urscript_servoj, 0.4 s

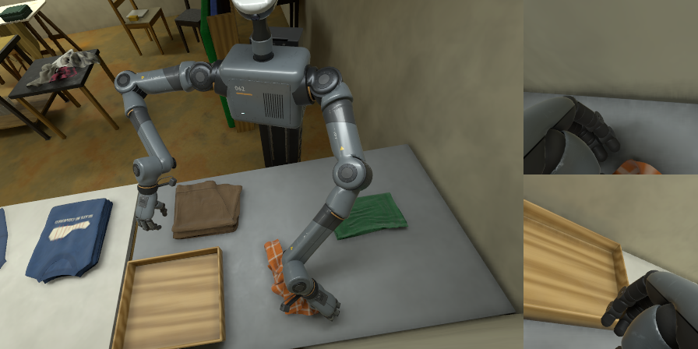R joints 36 87 -59 123 40 -51 70, 549 -300 198, -2 0 -100, 100 -7 -2, 34, tips 17 21 124, 26 72 125, 6 72 124, -15 72 121. L joints 64 40 -101 61 56 -70 131, 655 334 23, 0 0 -100, -23 -97 0, 34, tips 17 -21 123, 26 -72 125, 6 -72 124, -15 -72 121. Torso joints 751. Base. Camera 760 255 999, -51 -24 -82, -29 95 -10
servoj([0.6293, 1.5161, -1.0321, 2.1555, 0.6924, -0.8942, 1.2283]) # right
rq_move(164) # right
set_thumb([0.017, 0.021, 0.124]) # right
set_index([0.026, 0.072, 0.125]) # right
set_middle([0.006, 0.072, 0.124]) # right
set_ring([-0.015, 0.072, 0.121]) # right
servoj([1.1143, 0.6905, -1.7566, 1.0686, 0.9856, -1.2214, 2.2910]) # left
rq_move(165) # left
set_thumb([0.017, -0.021, 0.123]) # left
set_index([0.026, -0.072, 0.125]) # left
set_middle([0.006, -0.072, 0.124]) # left
set_ring([-0.015, -0.072, 0.121]) # left
set_torso([0.751])
set_base([0.000, 0.000, 0.0000])

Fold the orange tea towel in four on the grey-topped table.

rq_move(165) # right
set_thumb([0.017, 0.021, 0.123]) # right
servoj([1.1057, 0.6806, -1.7577, 1.0524, 0.9825, -1.2132, 2.2907]) # left
rq_move(164) # left
